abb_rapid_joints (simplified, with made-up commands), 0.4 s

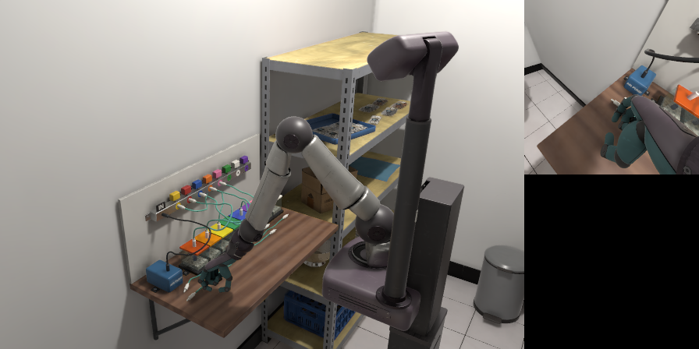R joints -25 43 -5 116 -51 -20 65, 471 234 901, -18 27 -95, 95 31 -9, 11, tips 18 28 106, 18 65 108, 7 44 74, -10 40 66, -21 39 59. Torso joints 760. Base. Camera -328 1153 1854, 51 -76 -41, -83 -56 0
MoveAbsJ [-24.9,43.4,-5.1,115.5,-50.8,-20.4,65.0], v10, fine, tool0;
g_MoveTo 11.2;
Set_thumb [17.9,28.3,106.1];
Set_index [17.8,65.2,107.7];
Set_middle [6.6,43.7,74.5];
Set_ring [-9.9,40.3,66.2];
Set_little [-21.1,39.1,59.3];
Set_torso [759.6];
Set_base [0.0,0.0,0.0];

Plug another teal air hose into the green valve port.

MoveAbsJ [-24.3,51.4,-7.8,108.2,-36.7,-28.9,66.0], v150, fine, tool0;
g_MoveTo 11.3;
Set_thumb [17.9,28.1,106.1];
Set_middle [6.6,43.8,73.7];
Set_ring [-10.1,40.5,65.6];
Set_little [-20.7,39.0,59.7];
Set_base [0.0,-0.1,0.0];
